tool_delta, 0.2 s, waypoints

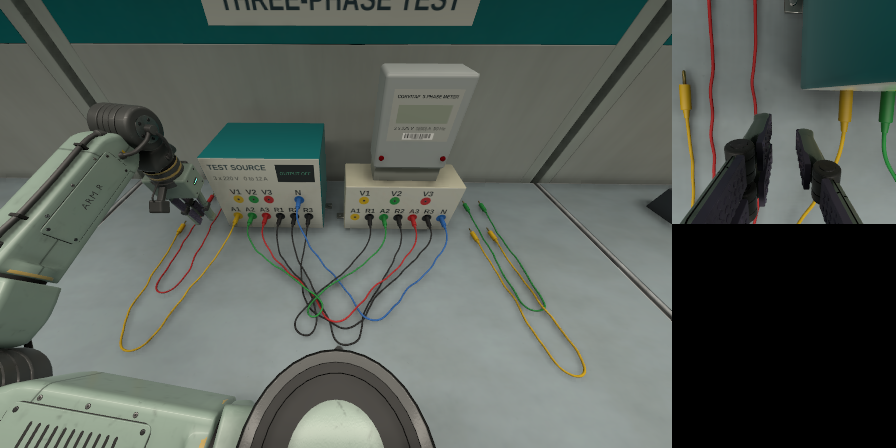R -336 391 415, 0 98 21, 100 0 0, 19. Base. Head 0 46. Camera 488, 0 72 70, 100 0 0

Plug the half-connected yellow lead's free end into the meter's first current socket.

R508447502501500497500 B500500500
